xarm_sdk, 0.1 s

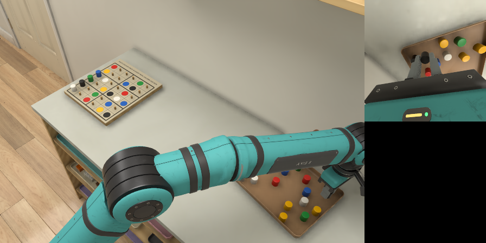R 972 -145 56, 0 1 -100, -99 -10 0, 21. Camera 364 -394 886, 31 61 -73, 89 -45 0
arm.set_servo_cartesian([972.2, -145.1, 56.0, 179.9, 0.3, -84.0])
arm.set_gripper_position(160)

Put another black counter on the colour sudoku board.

arm.set_servo_cartesian([950.0, -89.4, 78.0, 179.8, 0.2, -84.0])
arm.set_gripper_position(96)
